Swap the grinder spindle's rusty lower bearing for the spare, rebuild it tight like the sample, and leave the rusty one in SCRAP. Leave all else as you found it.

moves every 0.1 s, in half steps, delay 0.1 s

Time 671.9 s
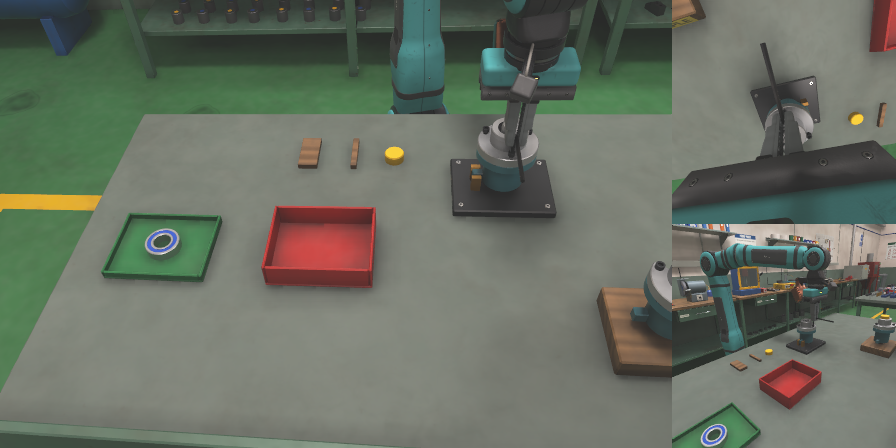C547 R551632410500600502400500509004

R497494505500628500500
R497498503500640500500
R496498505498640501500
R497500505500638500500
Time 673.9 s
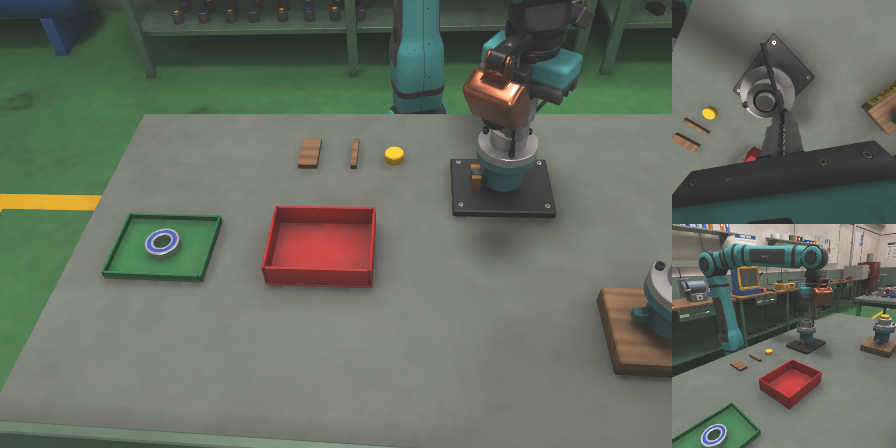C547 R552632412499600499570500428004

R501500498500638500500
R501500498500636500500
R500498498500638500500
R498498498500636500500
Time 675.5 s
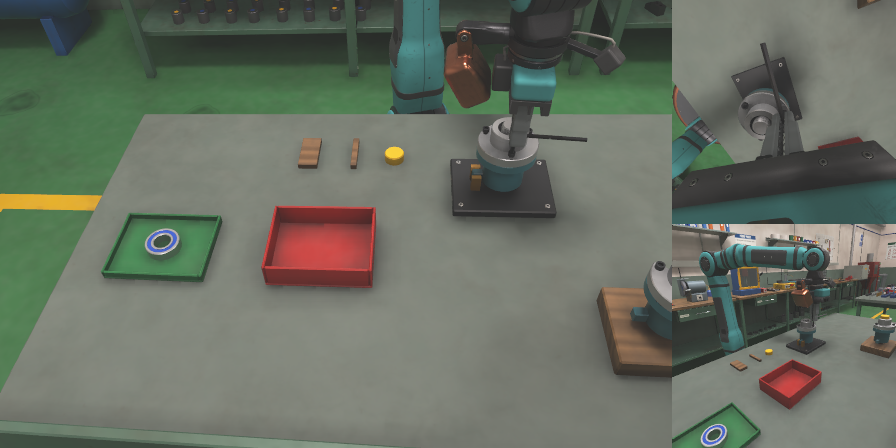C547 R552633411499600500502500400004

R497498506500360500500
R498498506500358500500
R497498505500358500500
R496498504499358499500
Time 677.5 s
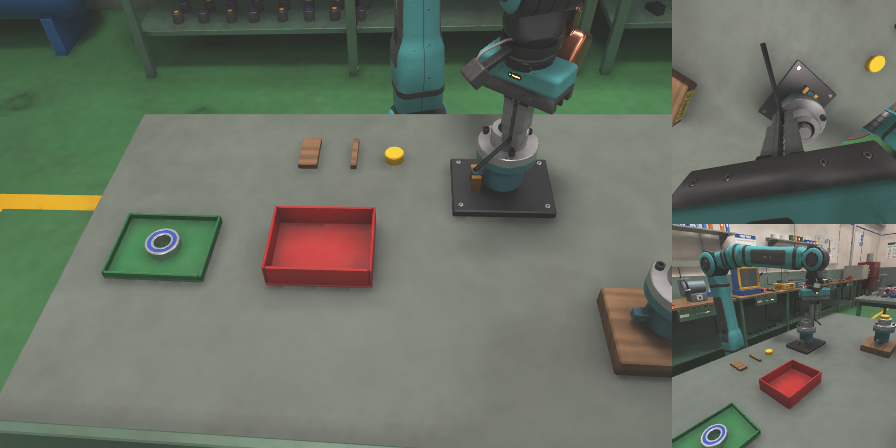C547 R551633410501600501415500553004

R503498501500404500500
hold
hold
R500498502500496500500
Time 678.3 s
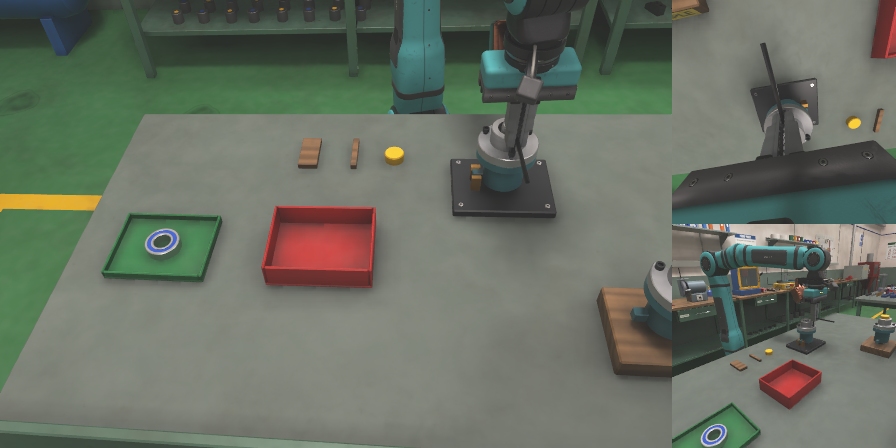C547 R551633410500600502400500504004

R498470504498560500500
R496478504500598500500
R497488505500626500500
R499492503500636500500
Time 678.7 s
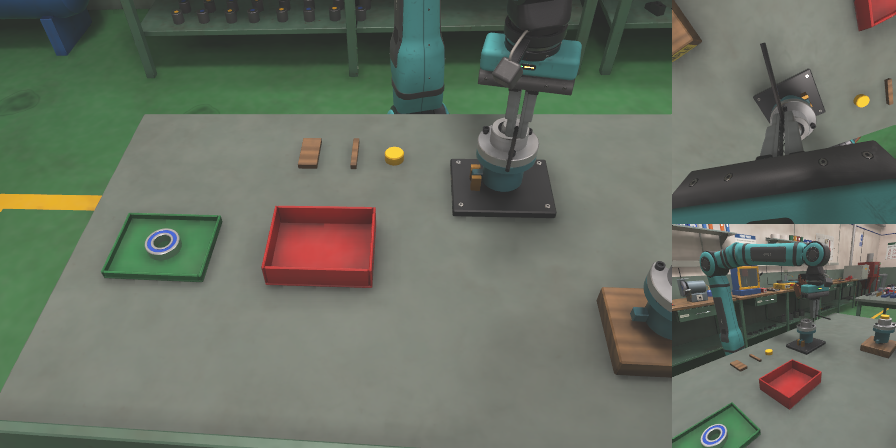C547 R551629411500600501413500549004

R502494503499638498500
R508494503499638498500
R515494504498634499500
R522496506500632500500
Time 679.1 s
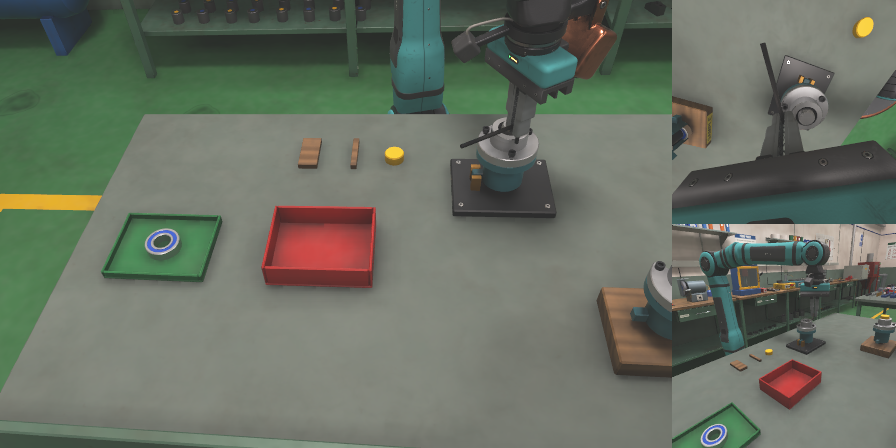C547 R552628411501600500466500594004

R527496509500630500500
R531496514500630500500
R533496520500630500500
R532496527500630500500
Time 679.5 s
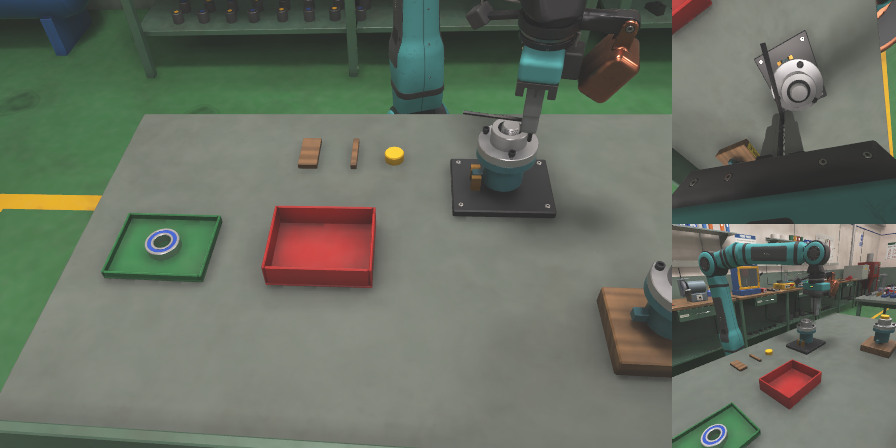C547 R556628412501600500540500591004

R530496533499630498500
R524496537499630498500
R516496541498632499500
R508498540500634500500
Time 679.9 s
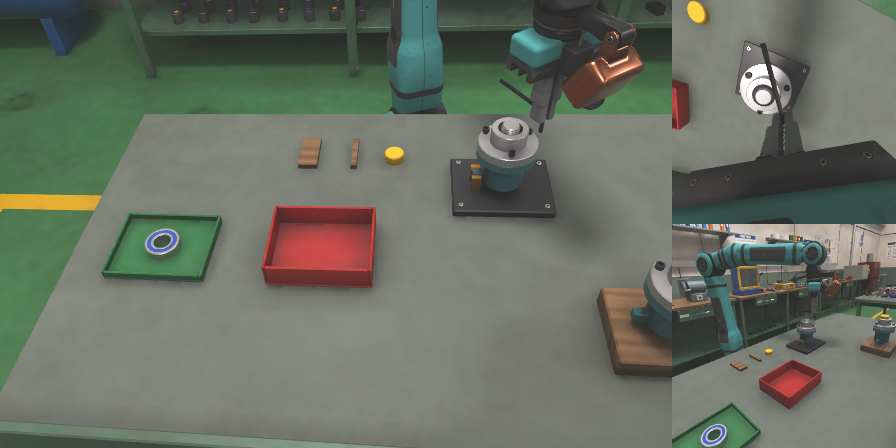C547 R561628418501600499596500529004

R502500536500636500500
R499498532500636500500
R496500524500638500500
R495500518502640499500
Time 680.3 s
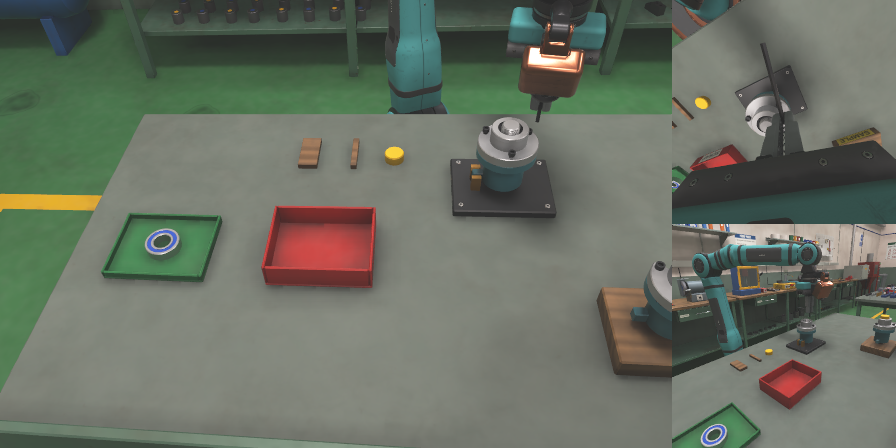C547 R561628423500600498588500452004

R497502511503642501500
R497500505501642502500
R499502502502642501500
R498502499500642500500
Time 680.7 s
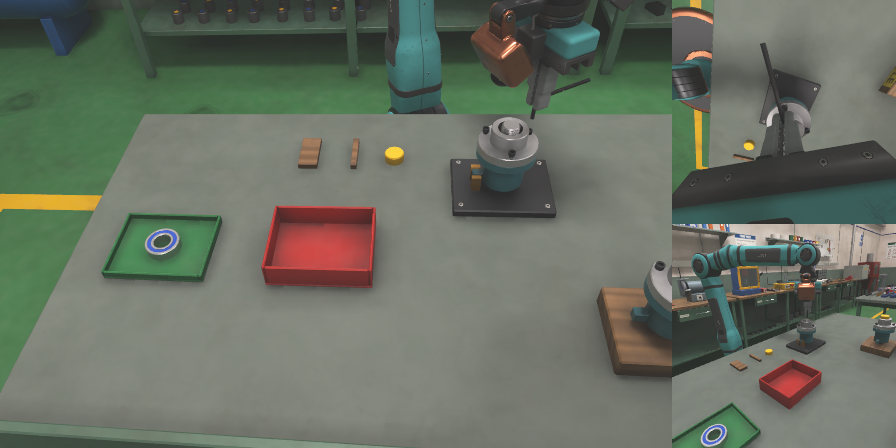C547 R561628424499600500524500403004

R500502498500642500500
R500500498500636500500
R500500498500600500500
hold
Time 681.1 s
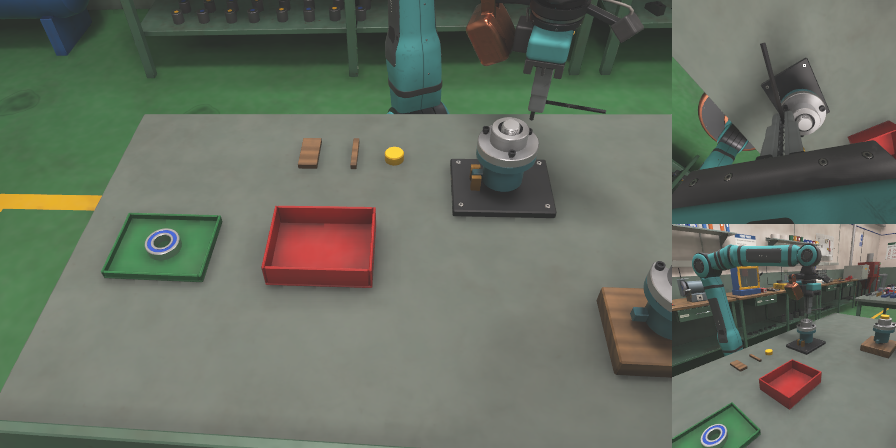C547 R561629424499600501455500411004

R498498501500520500500
R499498503
hold
hold
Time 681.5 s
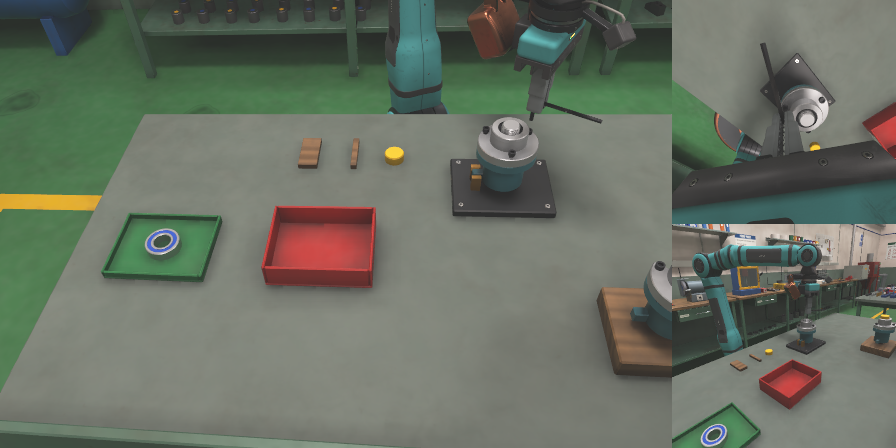C547 R561629424499600501442500419004

R500512500
R500526500500498500500
R500530500
R498522501
R500512503
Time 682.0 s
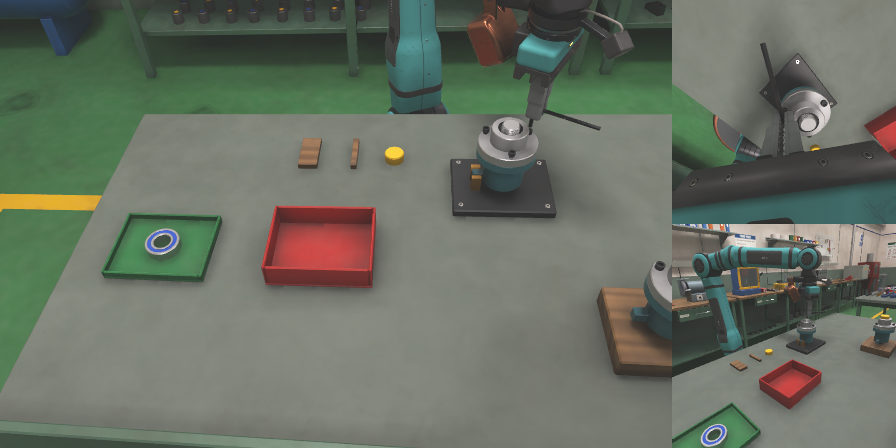C547 R561633423499600501442500418004

hold
hold
hold
R500498503499454498500
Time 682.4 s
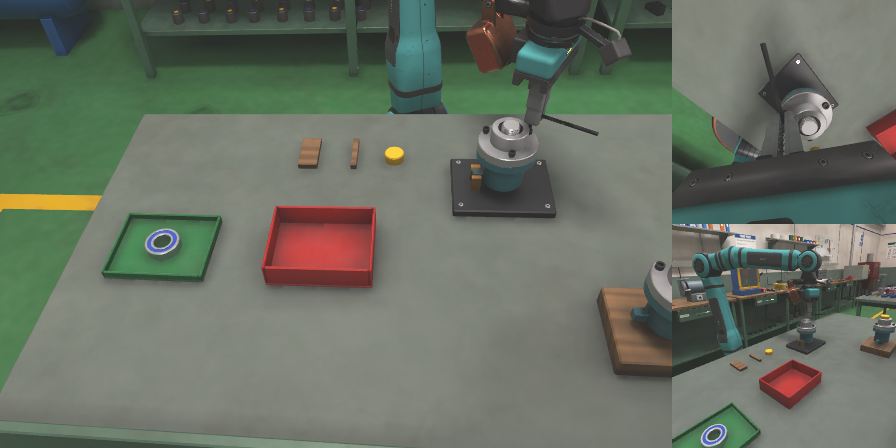C547 R561634423499600501442500418004

R501498504499408498500
R501498506499372498500
R500498506498362501500
R499498506498360500500
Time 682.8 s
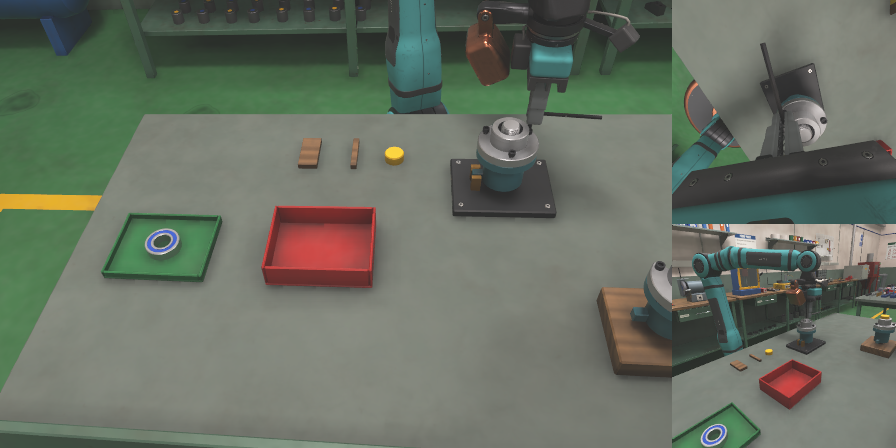C547 R561634424499600500500500400004

R498498506500360500500
R499498506500358500500
R498498505500358500500
R497498505500358500500
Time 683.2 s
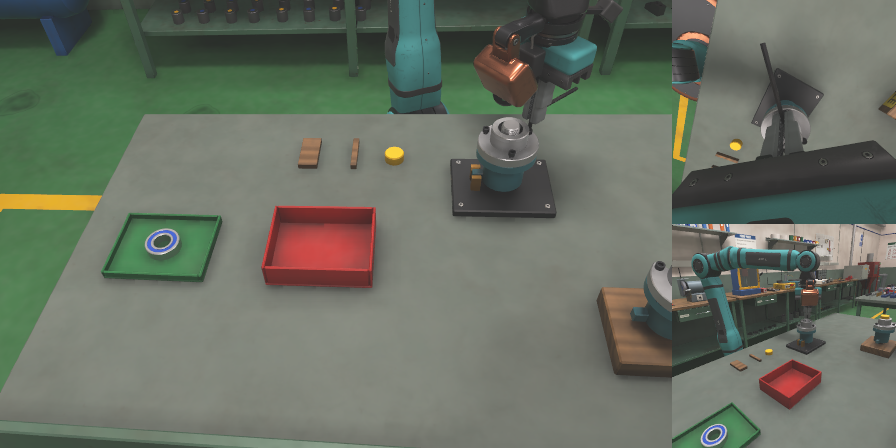C547 R561634424499600500566500425004

R496498504499360499500
R497498502499360498500
R496498501499364498500
R496498500500364500500
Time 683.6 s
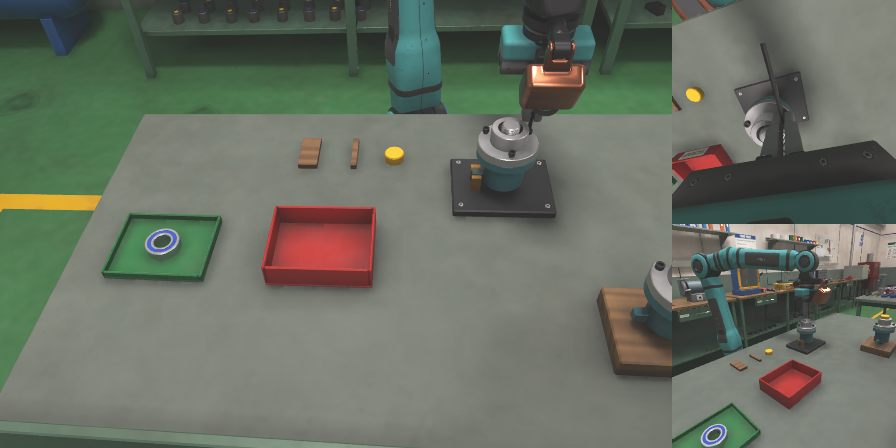C547 R560634425500600499600500498004

R496498502500366500500
R498498501500364500500
R498498499500362500500
R498498499500360500500
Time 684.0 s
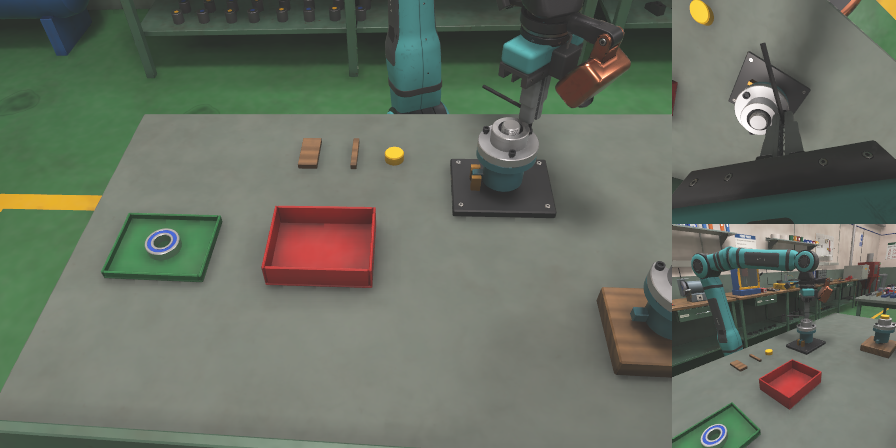C547 R559634425500600499572500570004

R499498498502358499500
R499498498502358499500
R499498498500358500500
R500498498500358500500
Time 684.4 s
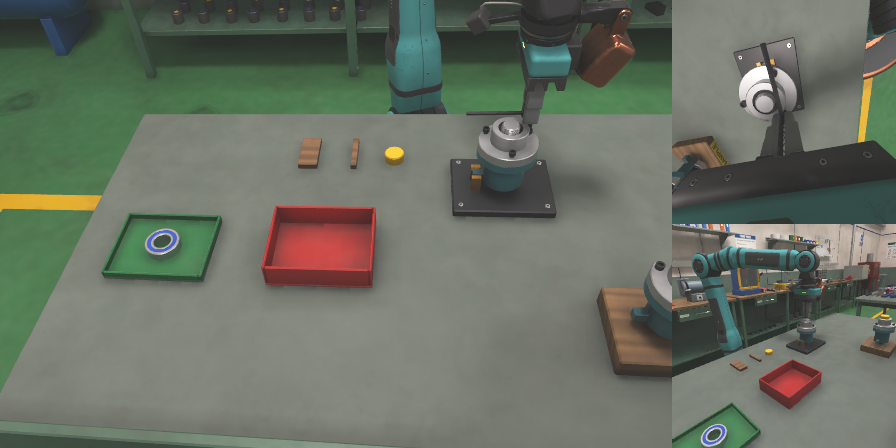C547 R559634424501600500497500600004

R500498498500358500500
R503498499500358500500
R503498499500360500500
R503498500500360500500
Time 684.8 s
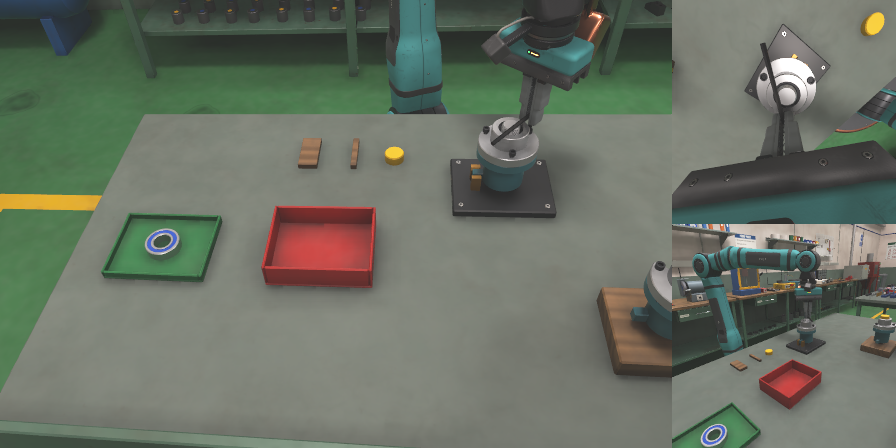C547 R560634423501600501424500565004

R503498500500362500500
R503490501500402500500
R500484500500456502500
R500482502500530502500
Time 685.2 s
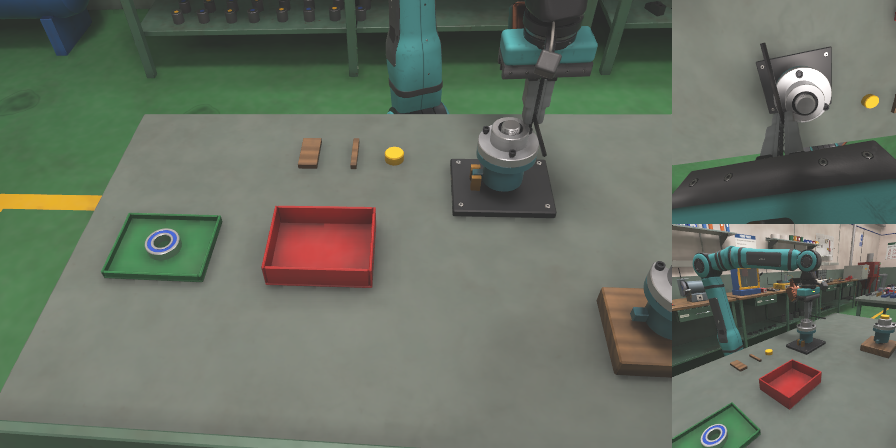C547 R560634423500600501400500501004

R498488502500586500500
R496494504500622500500
R495496505500638500500
R495498504500640500500
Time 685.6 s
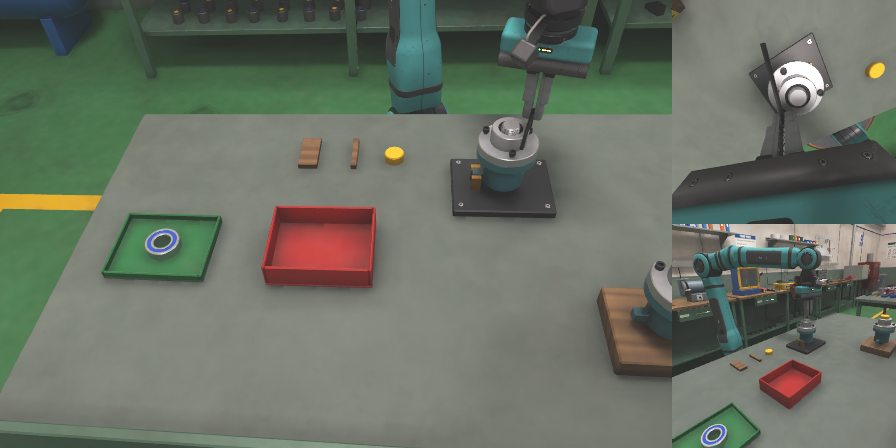C547 R560632423500600501412500547004

R498498504499638498500
R497500506499636499500
R498500506498636499500
R500500506500638500500
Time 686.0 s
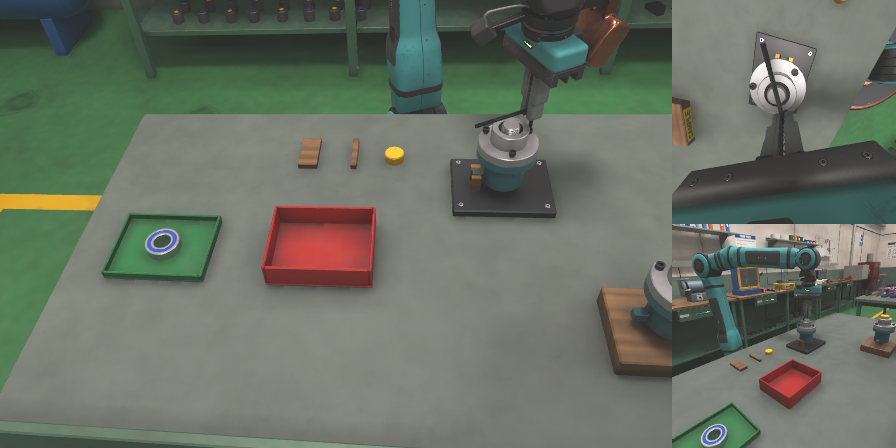C547 R559632424501600500483500599004

R501498506500638500500
R502498506500638500500
R501498506498636500500
R503498505498636501500
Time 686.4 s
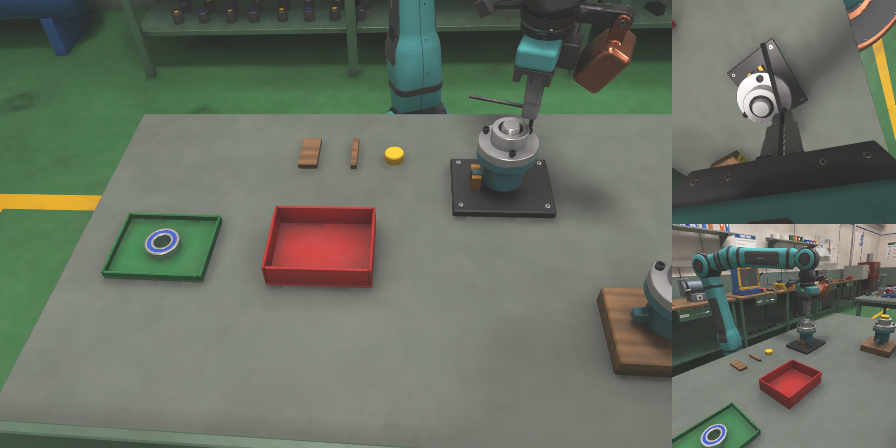C547 R559632424501600500551499586004

R504498505500636500500
R504498504500638500500
R503498502500638500500
R503498503500638500500
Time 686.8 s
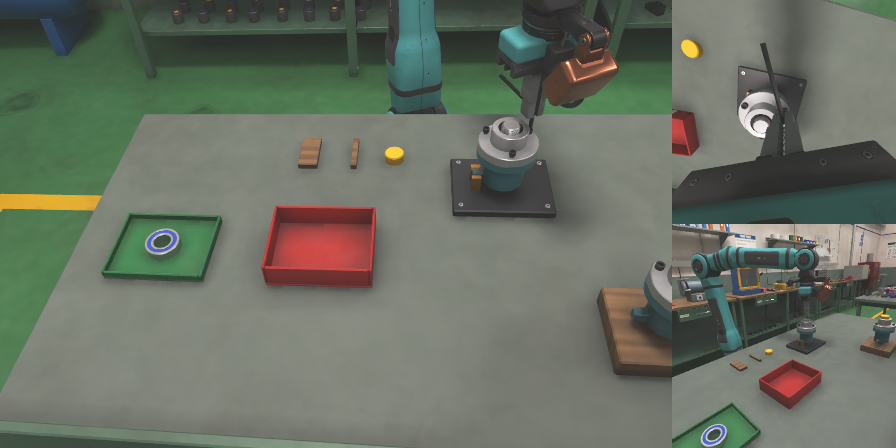C547 R560632425500600499597500523004

R504498503500636500500
R504498502500636500500
R504498499500636500500
R504500498500638500500
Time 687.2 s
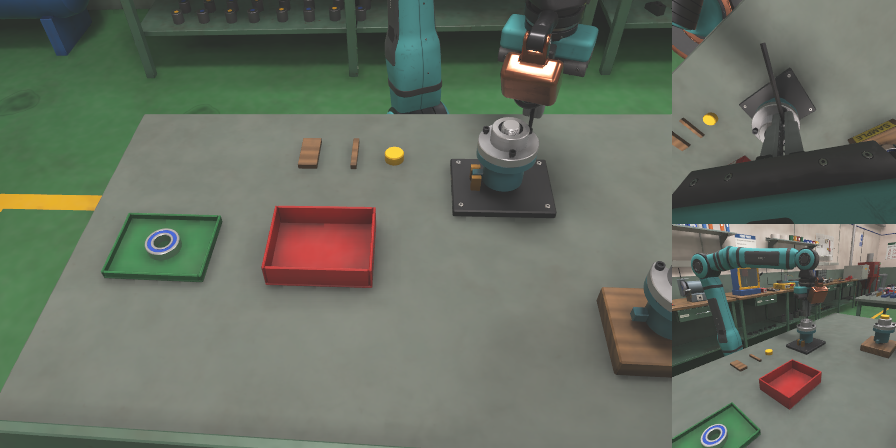C547 R561632425500600499584500446004

R502500499500638500500
R501500498502638501500
R501498498502636501500
R501498498500638500500
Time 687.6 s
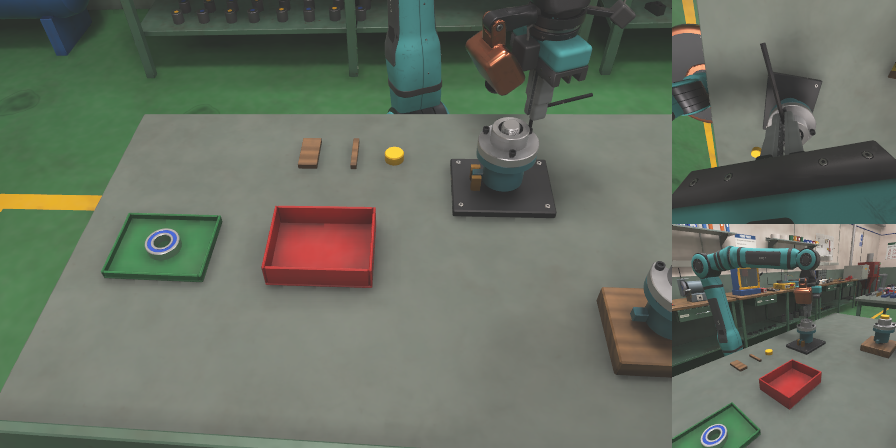C547 R561633424499600500520500402004

R498498498500640500500
R498502500500610500500
R498508501500564500500
R500510500
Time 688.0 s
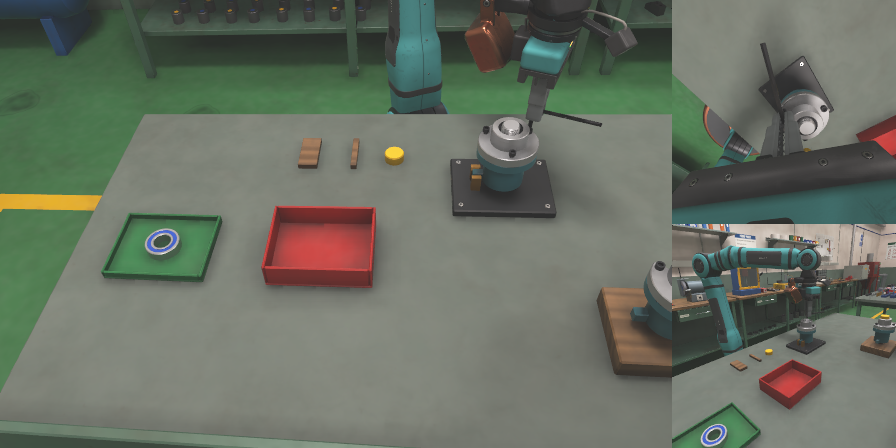C547 R561633424499600500449500414004

hold
R500502500500502500500
R499498503
hold
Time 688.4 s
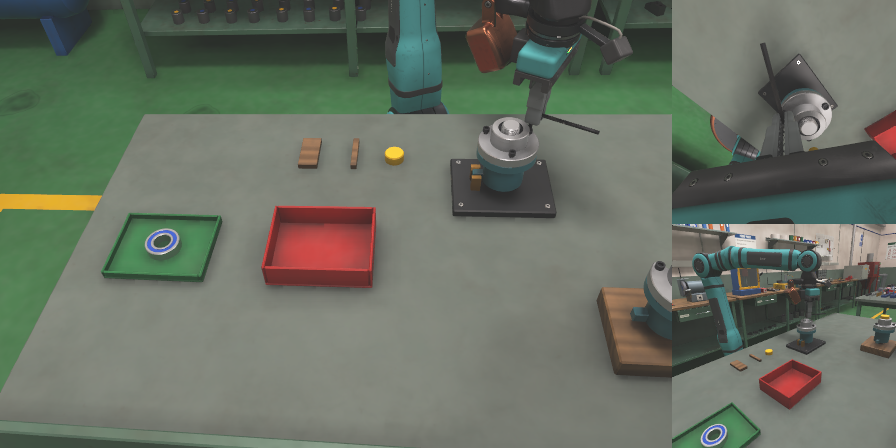C547 R561634423499600501444500417004

hold
R499498503500454500500
R501498504500408500500
R500498504500374500500
R500498506500364500500
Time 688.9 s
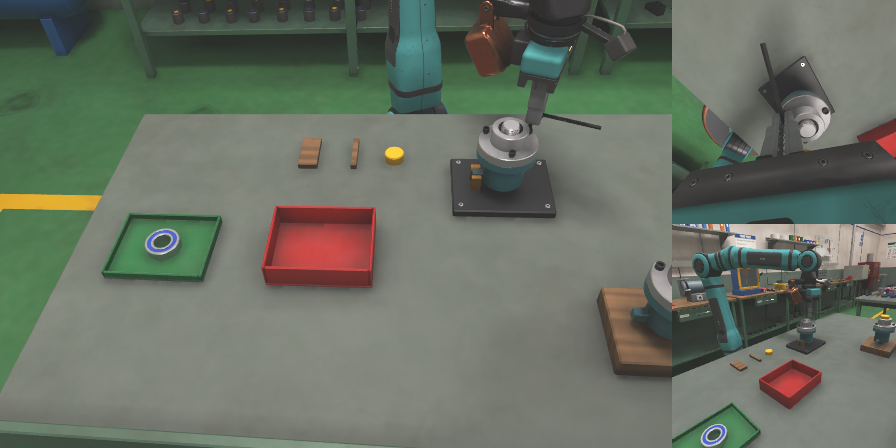C547 R561634424499600501463500407004

R499498506498360500500
R498498506498360500500
R497498505498360500500
R498498505500360500500
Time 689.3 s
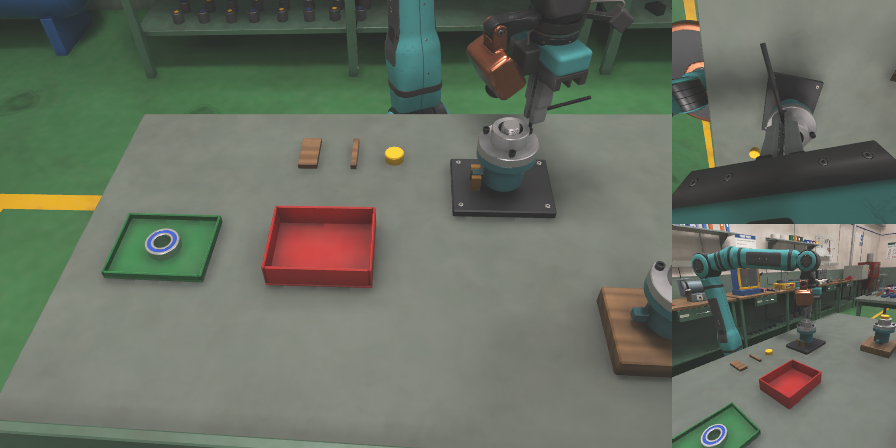C547 R561634424499600499550500414004

R496498505500358500500
R496498504500358500500
R495498503500358500500
R496498501500360500500
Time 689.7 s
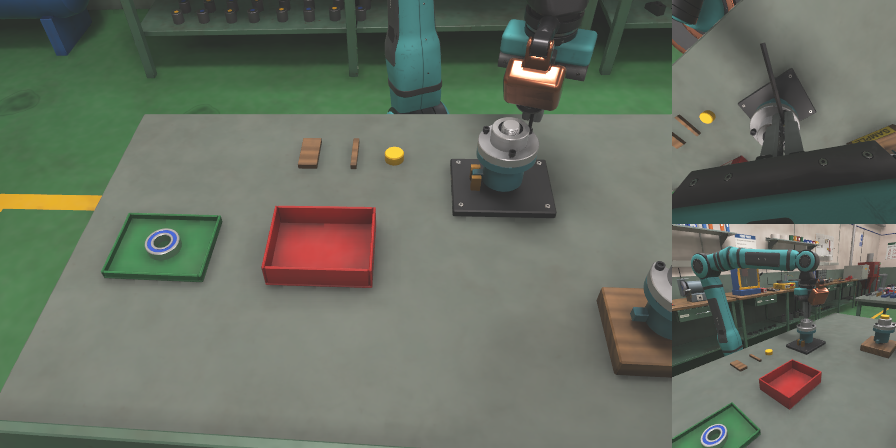C547 R560634425499600499595500469004

R496498500500360500500
R496498500500358500500
R496498499500358500500
R497498498500358500500
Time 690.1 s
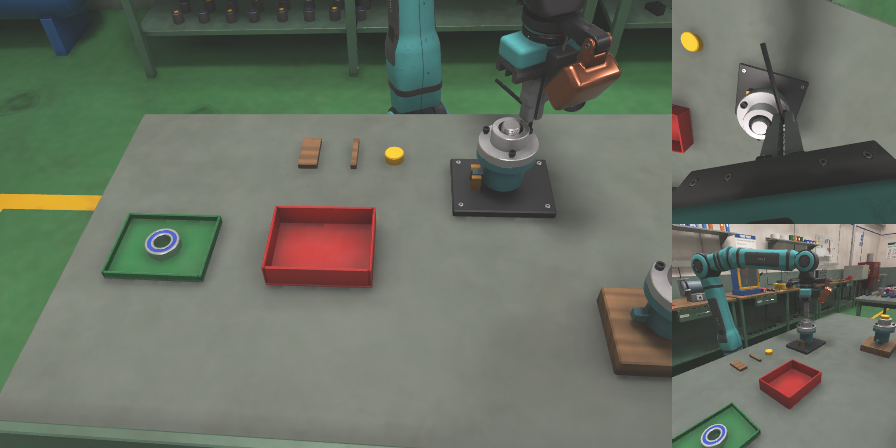C547 R560634425500600499582500557004

R498498499500360500500
R499498498500360500500
R499498498500360500500
R500498498500358500500
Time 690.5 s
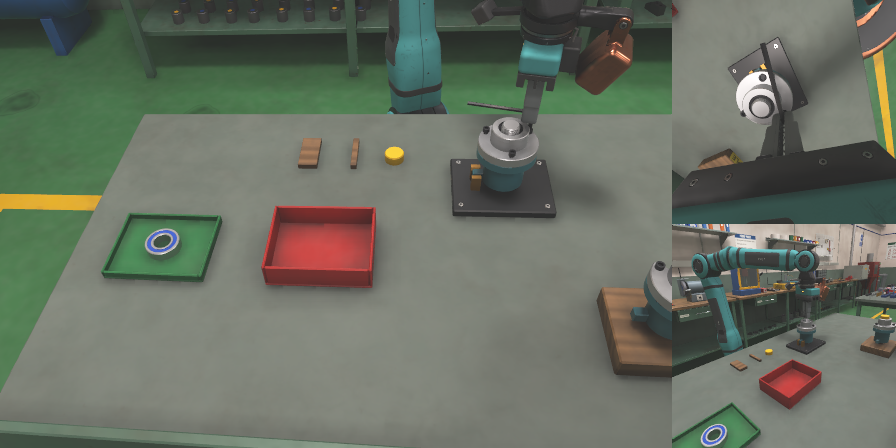C547 R559634424500600499524500597004

R500498498502358500500
R502498498502358500500
R503498499502360501500
R503498499500360500500
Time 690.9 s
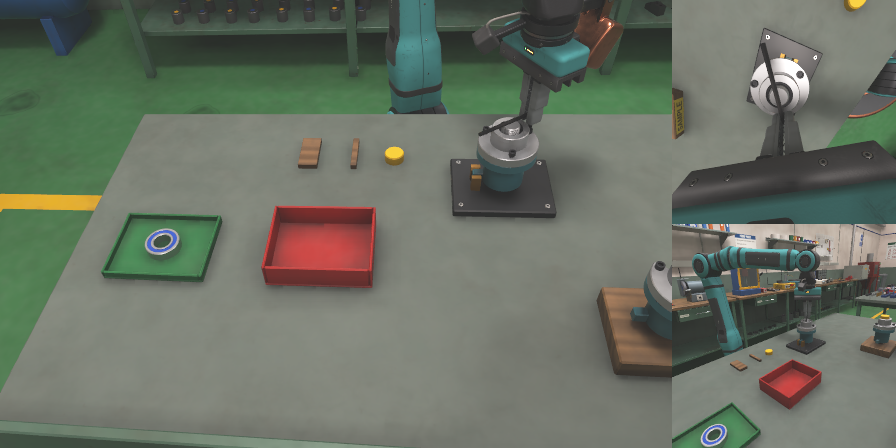C547 R559634423501600500444500583004

R503498500500358500500
R503496501500368500500
R503490501500412500500
R500482502500472500500
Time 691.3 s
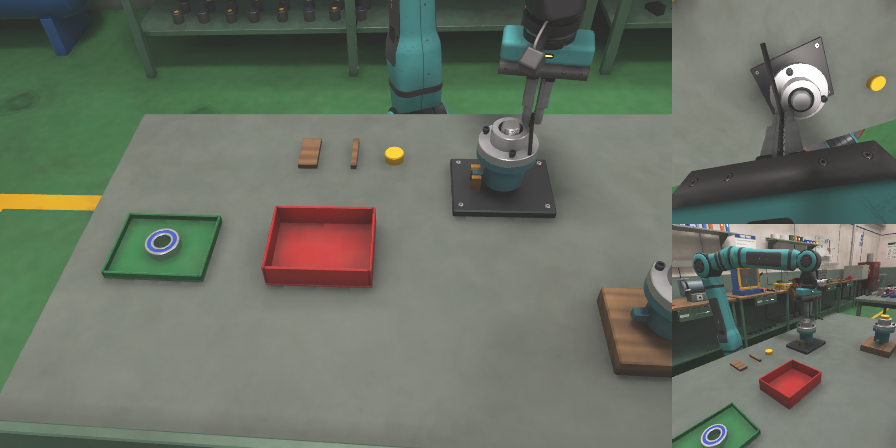C547 R560634423500600501400500508004

R498482502500542500500
R496488502500596500500
R496496502500626500500
R497498505500638500500
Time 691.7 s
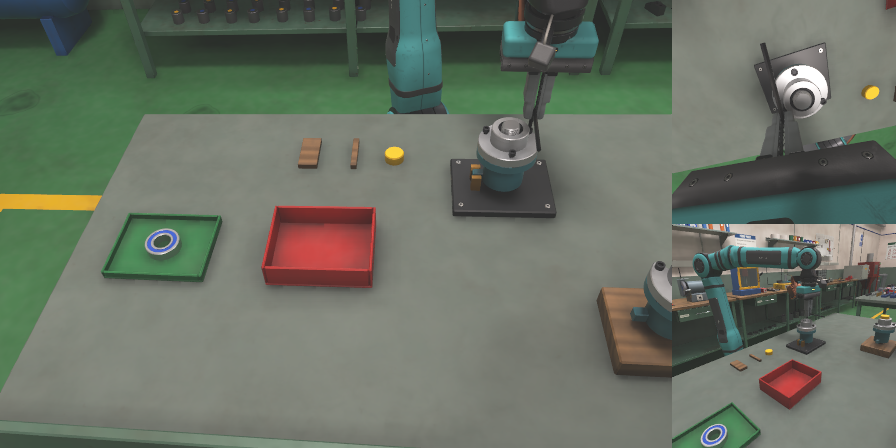C547 R560632423500600501405500532004

R496498506500640500500
R498498507500638500500
R497498506500638500500
R499500506498636499500
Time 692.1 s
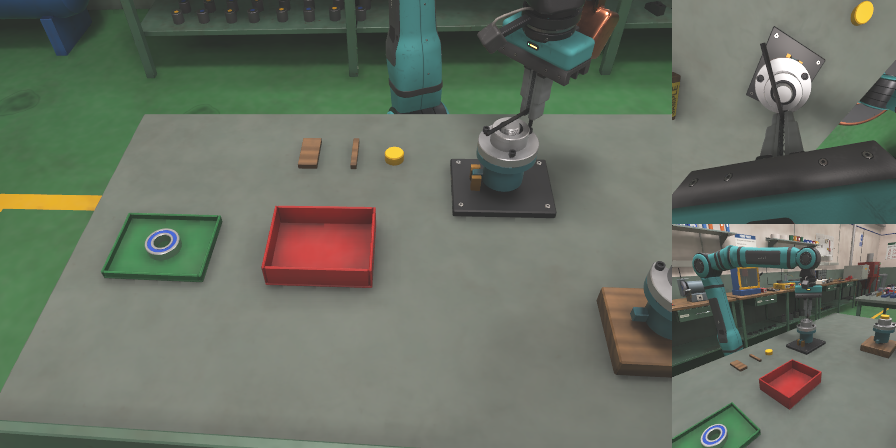C547 R559632424501600501449500586004

R500500506498636499500
R501498506498636500500
R500498506500638500500
R502498506500638500500
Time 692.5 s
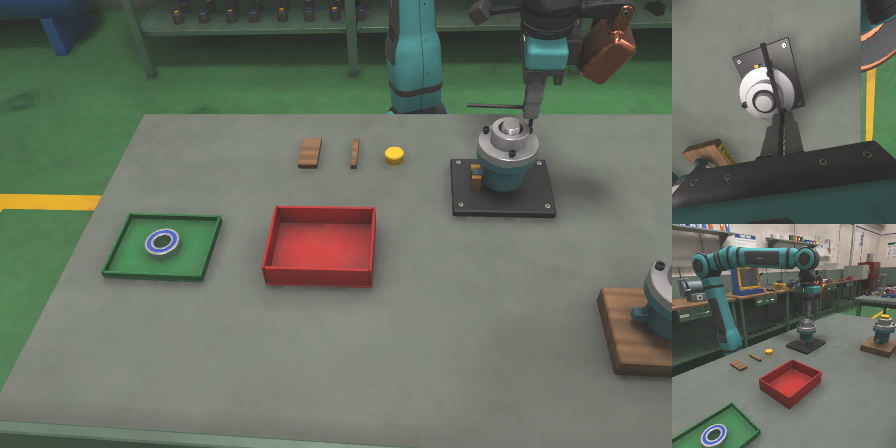C547 R559632424501600500527500596004

R503498505500638500500
R504498505500636500500
R503498503500636500500
R504498502500636500500
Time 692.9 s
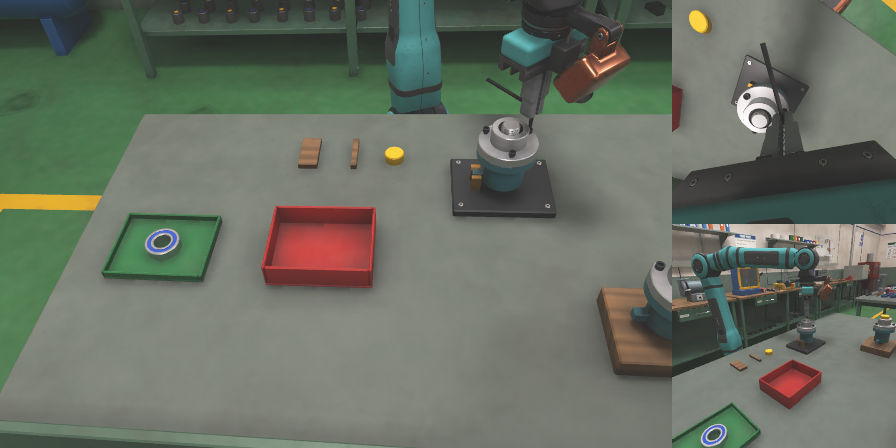C547 R560632425501600499592500539004

R504498501499638502500
R504498500500638502500
R504500502500638500500
R504500501500636500500
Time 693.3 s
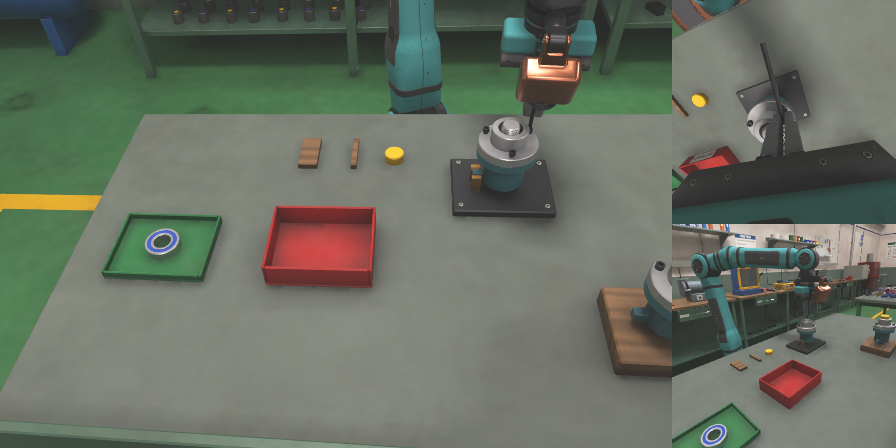C547 R560632425500600499595500470004

R503500501500636500500
R502498499500636500500
R501498498500638500500
R501498498500638500500
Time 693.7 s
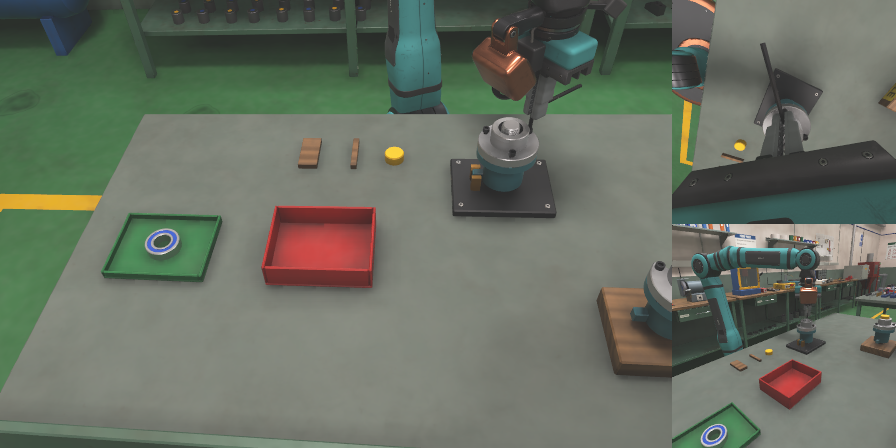C547 R561632424499600500545500411004

R501498498500640500500
R498500498500636500500
R498504498500600500500
R500508500502556499500
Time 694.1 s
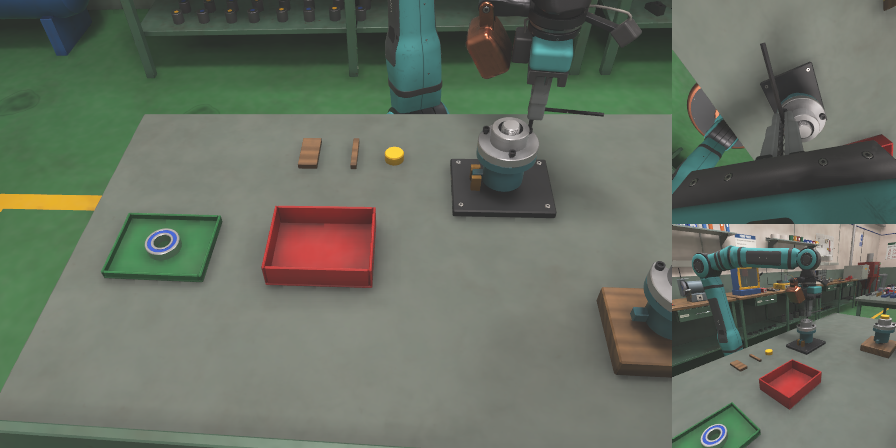C547 R561632424499600500466500406004

R500508500
hold
hold
R499498503498500501500
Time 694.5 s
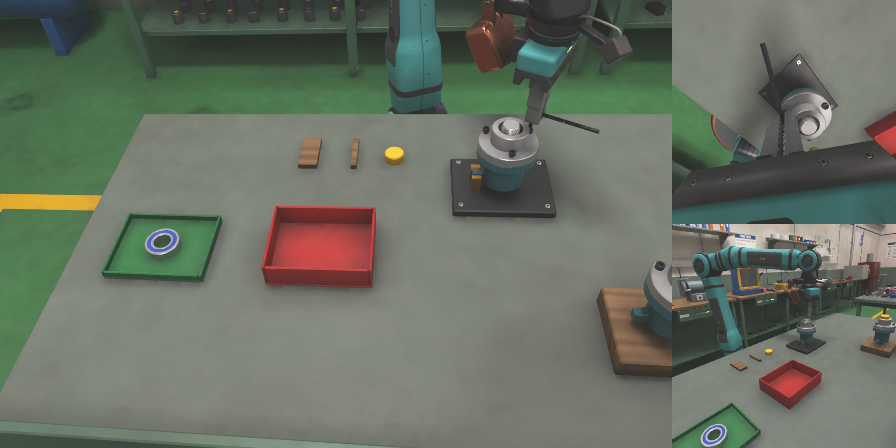C547 R561634423500600501444501417004

hold
hold
R499498503500454500500
R501498504500408500500
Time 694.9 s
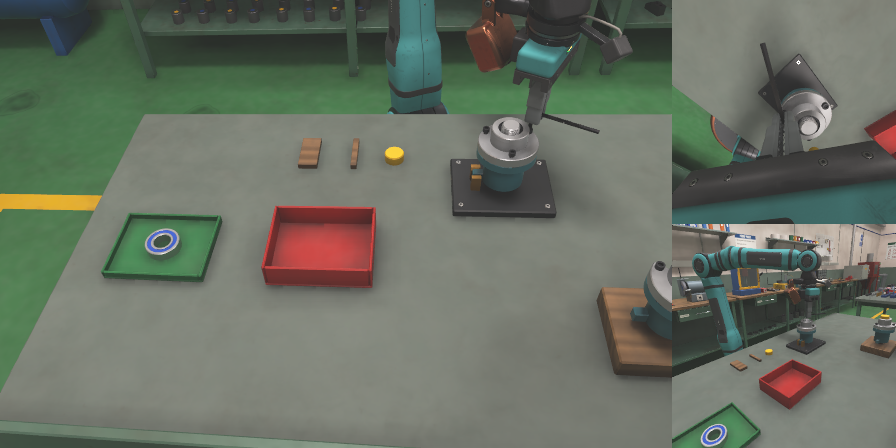C547 R561634423499600500445500417004

R500498504500374500500
R500498506500364500500
R499498506498362500500
R498498506498360500500
